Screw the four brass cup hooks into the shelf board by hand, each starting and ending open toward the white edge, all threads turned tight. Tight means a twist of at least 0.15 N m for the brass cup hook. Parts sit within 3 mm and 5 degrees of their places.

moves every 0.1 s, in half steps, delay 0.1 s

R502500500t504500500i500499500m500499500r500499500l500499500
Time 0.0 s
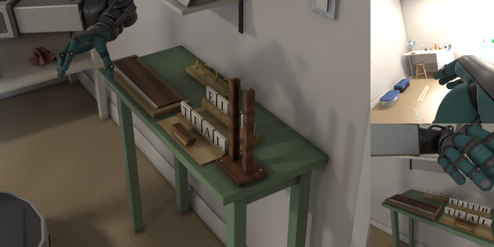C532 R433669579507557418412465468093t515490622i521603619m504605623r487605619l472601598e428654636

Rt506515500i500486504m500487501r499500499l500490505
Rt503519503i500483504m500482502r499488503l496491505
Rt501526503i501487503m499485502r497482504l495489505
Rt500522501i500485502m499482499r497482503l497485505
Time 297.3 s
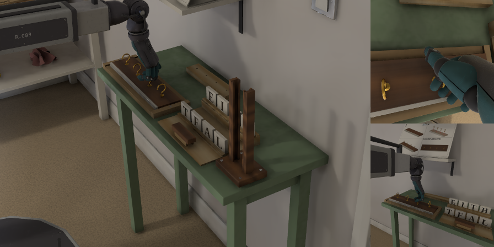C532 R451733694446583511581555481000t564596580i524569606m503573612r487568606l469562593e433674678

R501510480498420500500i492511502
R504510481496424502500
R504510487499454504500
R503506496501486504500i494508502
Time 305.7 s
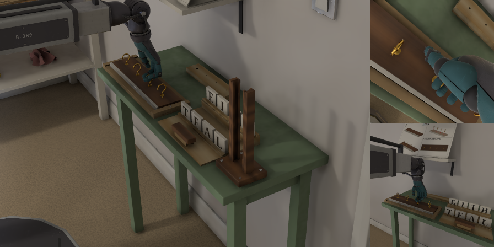C532 R452733688453584472576555535000t564596580i522573606m506572612r487568606l469562593e434673677

Ri501515502m502521503r499516504l499511503
Ri501519502m502525504r499516504
Ri501518502m501524502r499513503l498511502
R502502500i501514501m501516500
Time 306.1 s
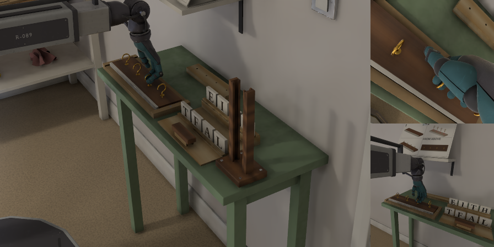C532 R452733688453584472576554535000t564596580i523590609m507594616r486584610l468573596e434673677

Rm500510499
Ri501501500
R502500500i500494500m499500500
R504500499i500492500m499497501
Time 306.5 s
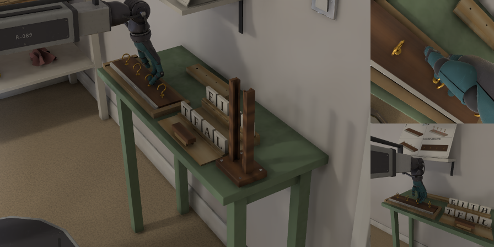C532 R452733688453584472576555536000t564596580i524595609m506603615r486586611l467577596e434674677

R504500499i500494500m499494501
R506500501m499492501
R506500501500500498500i500498500m499493500
R508500503m499495500
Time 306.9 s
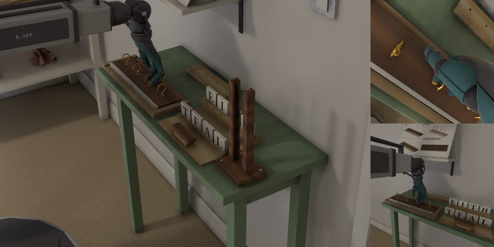C532 R453733688454584471576554536000t564596580i524589609m505596616r486586611l467577596e435674678

R510500503502498498500m500497500
R512502502504498498500
R510502503502500498500
R511500505501500496500
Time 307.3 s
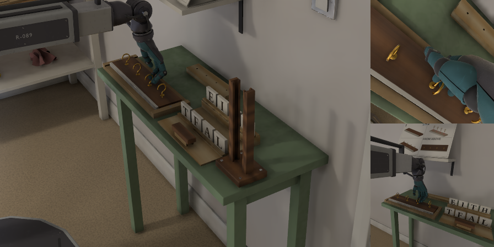C532 R455733689455585472577553537000t564596580i524588609m505593616r486586611l467577596e436674678

R511500505
R508502503502500498500
R506502501
R504500499
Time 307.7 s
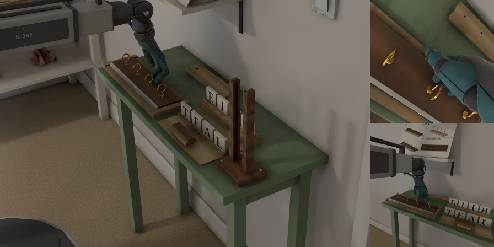C532 R456734690457586473578551537000t564596580i524588609m505593616r486586611l467577596e436674678

hold
hold
R502484498
R500470498
R498462496
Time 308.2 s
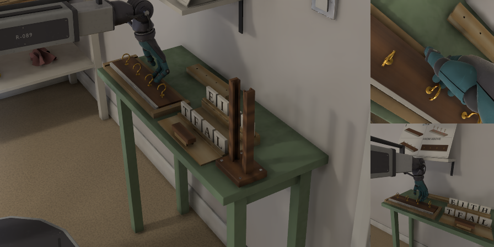C532 R457731690457586473578551537000t564596580i524588609m505593616r486586611l467577596e436671678

R498458496
R493460495
R491470493499500504500
R493484495
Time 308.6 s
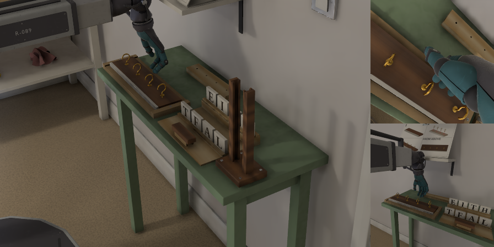C532 R455723690457586473578551537000t564596580i524588609m505593616r486586611l467577596e435665678

R499496496
hold
hold
R505500491i499494500m500494499r501495499l501495499
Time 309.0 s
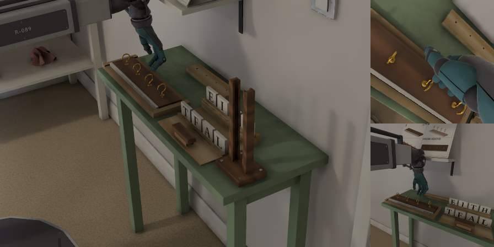C532 R454722689456585472577552537000t564596580i524588609m505593616r486586611l467577596e435664678

R508500481i499485497m500483497r501485497l502487497
R514500466i499485497r501485496
R521500455498502502500i500496499m500496499r500496499l500497499
R523500447i500496499m500496499r500496499l500497499
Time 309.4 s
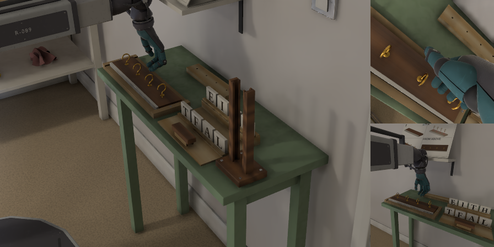C532 R457722683455585472577553536000t564596580i523575607m505578614r487573608l469565594e437664672

R523502445498500502500t498501500i500496498m500495498r500496498l501497499
R522504449498500502500t496502499i500495498m500494498r501495498l501497499
R519508455498500502500t494503499i500494498m500494497r501495498l501497499
R516512464498500502500t502499500i500499500m500499500r500498500
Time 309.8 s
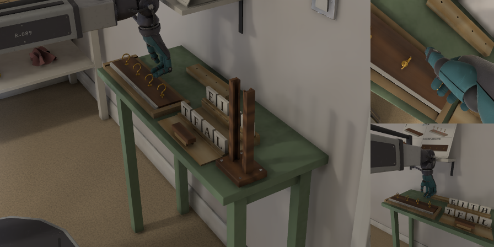C532 R461722672453584472576554536000t561597579i523571605m505573612r488569606l470563593e442665664

R511514474r500499500
R508512483
R505508491
R503504496
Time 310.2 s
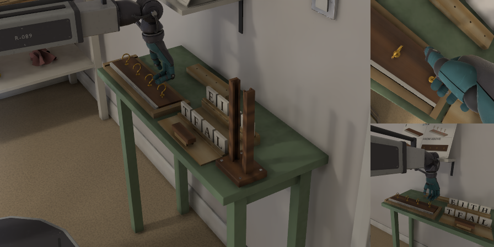C532 R463725668453583471576555535000t564596580i523570606m505573612r488568606l470562592e443667661

hold
hold
hold
R500512500
R500524502
